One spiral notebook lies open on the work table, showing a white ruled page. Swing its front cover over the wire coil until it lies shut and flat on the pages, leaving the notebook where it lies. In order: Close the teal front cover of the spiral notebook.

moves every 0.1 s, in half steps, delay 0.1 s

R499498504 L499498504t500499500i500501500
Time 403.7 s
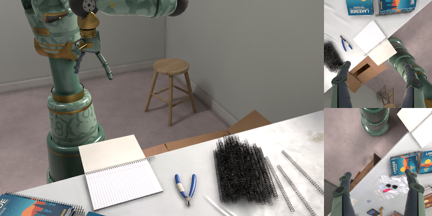C531 R386583429500600500593500463083t500451596i500549597e337547468 L462584426500600500407500537083t500550596i500451597e512546465

L506510515494508501500t500490500i500512500
L518530532486518502500t500488500
L530550552479528504500t500489500i500511500
L541564568473536505500t500492499i500510499
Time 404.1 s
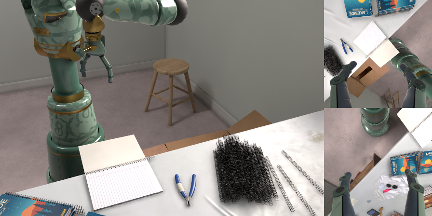C531 R386583429500600500593500463083t500450596i500549597e337547469 L465588430498600493411502546067t500539597i500461597e513554471

L545574572469540504500t500494500i500510500
L545576572468542502500t500495500i500504500e463520685
R497500500 L545578572468542502500t500495500i500504500e434510680
L544580570468544502500t500500501i500509499e413506658
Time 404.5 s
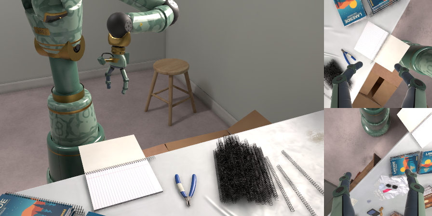C531 R386583429500600500593500463083t500451596i500549597e337547469 L475605445490596473428512568051t500532597i500470597e508566509

L539582569469544504500t500484498i500532490e412498621
L539584567469544504500t500498500i500501500e426494584
L540586565468544502500t500501499i500494501e441500552
L540588562468544502500t500505500i500484503e450516527
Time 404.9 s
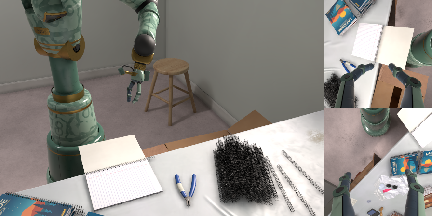C531 R385583429500600500593500463083t500450596i500549597e337547468 L484623459476587457452528583028t500524596i500485595e491566536

L538592558468542502500t500502500e450542502
L532596553466544504500e461558479
L526598548466544504500e482560455
L522598543468542502500
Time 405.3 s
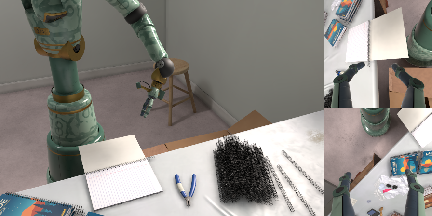C531 R385583429500600500593500463083t500450596i500549597e337547468 L491644471458574448478548585044t500528596i500473596e480574538

L515592532472540500500
L508580522477534500500
L503566515482526501500
L500544510489518501500
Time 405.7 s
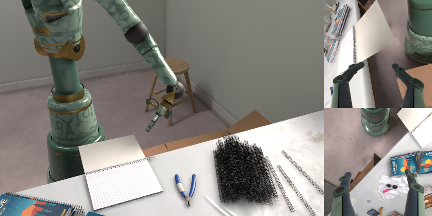C531 R386583429500600500593500463083t500450596i500549597e337547468 L494662477442562447499564577044t500528596i500473596e482586521

L499532507494512501500
L498526506496508499500
L498512503496504499500e518504420
Le509500459
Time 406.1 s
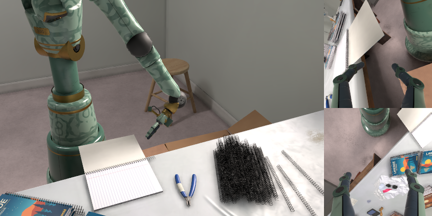C531 R386583429500600500593500463083t500450596i500549597e337547468 L493669477438559448505569573044t500528596i500473596e486590501

hold
hold
hold
hold
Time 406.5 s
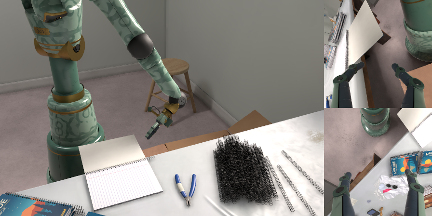C531 R386583429500600500593500463083t500450596i500549597e337547468 L493669477438559449505569572044t500528596i500473596e487590496

hold
L499498504
hold
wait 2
L486500492500502500500e482506545
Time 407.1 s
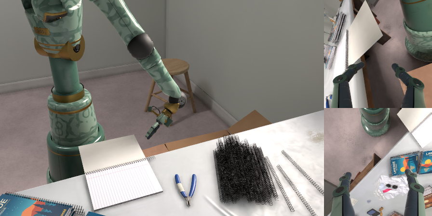C531 R386583429500600500593500463083t500450596i500549597e337547468 L493669478438559449505569572044t500528596i500473596e487590496

L472502480e471508566
L459500475
L448498472
L447488473505496504500
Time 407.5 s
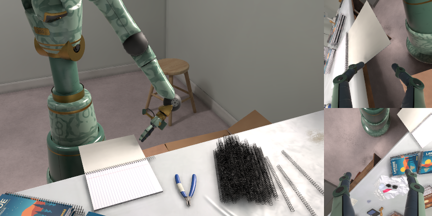C531 R386583429500600500593500463083t500450596i500549597e337547468 L486669473437559449506569573044t500528596i500473596e482591506

L453478478509490507500
L474462485514484511500
L497448488519482515500
L510444485522480517500
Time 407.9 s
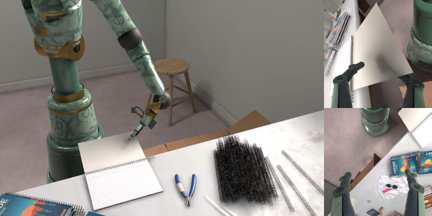C531 R385583429500600500593500463083t500450596i500549597e337547468 L479663468438559449495562578044t500528596i500473596e477590518

L513448480524476519500
L514452473524476519500
L515456468522476517500
L516462464522476517500
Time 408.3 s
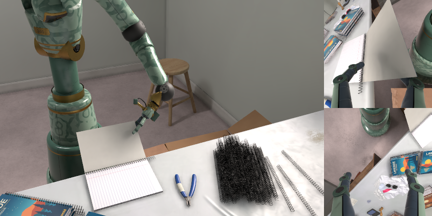C531 R386583429500600500593500463083t500450596i500549597e337547468 L482652463438560449474545585044t500528596i500473596e480585523

L515468461522476517500
L515472458522476517500
L514478457522474517500
L513484454522474517500
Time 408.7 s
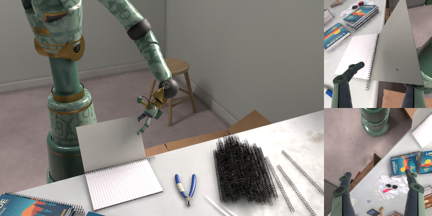C531 R386583429500600500593500463083t500450596i500549597e337547468 L485646454440561448453526585044t500528596i500473596e485584522

L513488454519476518500
L513496454519474518500
L513502454520474516500
L513506454520474516500
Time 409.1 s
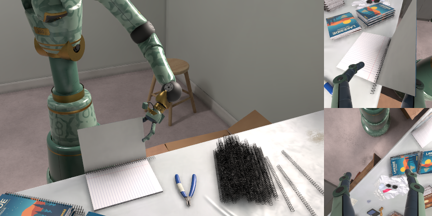C531 R386583429500600500593500463083t500450596i500549597e337547468 L488644443442562446435506576044t500528596i500473596e488584515

L511510457519474518500
L509516459519474518500
L510520462518474516500
L510524465519474515500
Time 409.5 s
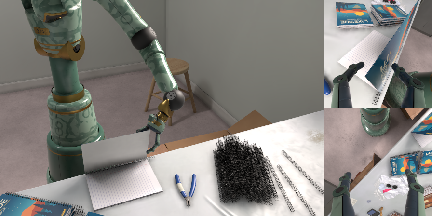C531 R386583429500600500593500463083t500450596i500549597e337547468 L491648433445562445422486561044t500528596i500473596e490587506

L508528468519472518500
L507532472518472516500
L506534477518474516500
L504532482516476515500
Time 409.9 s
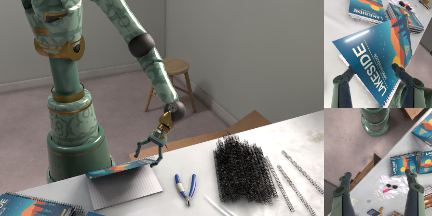C531 R386583429500600500593500463083t500450596i500549597e337547468 L493655426448563442415468541044t500528596i500473596e488589495

L503530487513478513500
L502524491511480511500
L501518496508486509500
L500510500
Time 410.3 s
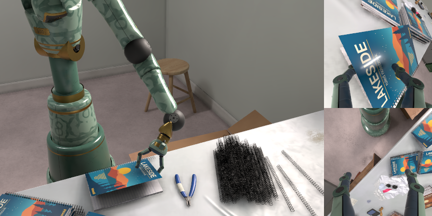C531 R386583429500600500593500463083t500450596i500549597e337547468 L494661423451564441413456524044t500528596i500473596e486590486

L499502502502498501500
hold
hold
hold
hold
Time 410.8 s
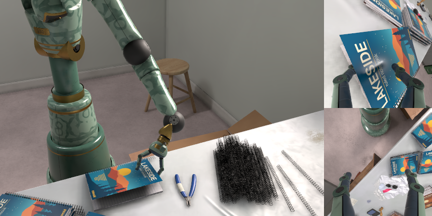C531 R386583429500600500593500463083t500450596i500549597e337547468 L494662423451564441414454521044t500528596i500473596e485590484

L499496502
hold
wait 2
L509492515501500498500t500512500i500488500
L517488526502500497500t500521500i500478500
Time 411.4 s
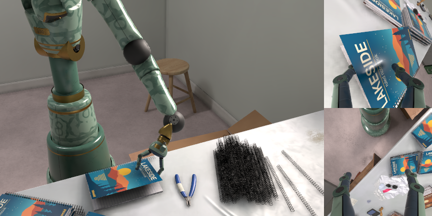C531 R386583429500600500593500463083t500450596i500549597e337547468 L494662423451564441414454522044t500528596i500473596e485591484

R499498504 L525478535504500495500t500517500
L530464539507500495500t500511499
L532440540509500492500
L529418541510500490500
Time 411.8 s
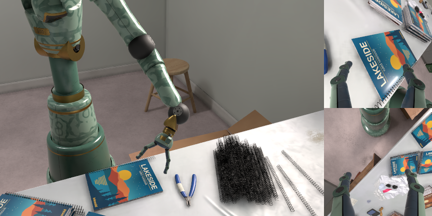C531 R386583429500600500593500463083t500450596i500549597e337547468 L499657429453568443412456520083t500548597i500452597e490589494

L524404534510500490500e554438576
L517400524509500492500
L506412515509500495500
L503432510507500495500
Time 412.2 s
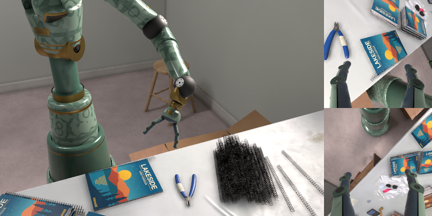C531 R386583429500600500593500463083t500450596i500549597e337547468 L505638436459575449409462517083t500550596i500451596e500576510

L501462506
L499486502501500498500
L499496502
hold
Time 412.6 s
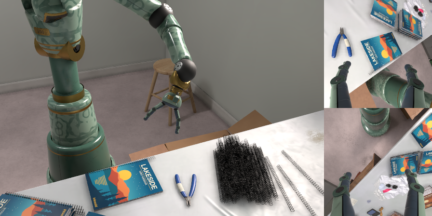C531 R386583429500600500593500463083t500450596i500549597e337547468 L506629437461578451408463515083t500550596i500451596e504570513

hold
hold
hold
hold
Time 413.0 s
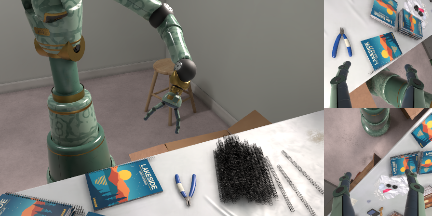C531 R386583429500600500593500463083t500450596i500549597e337547468 L506629437461578451408464515083t500550596i500451596e504570513

hold
hold
hold
hold
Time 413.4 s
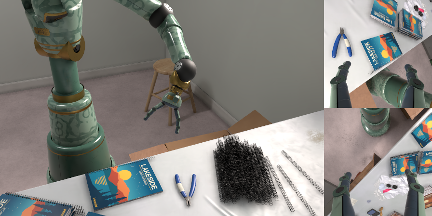C531 R386583429500600500593500463083t500450596i500549597e337547468 L506629437461578451408463515083t500550596i500451596e504570513

done
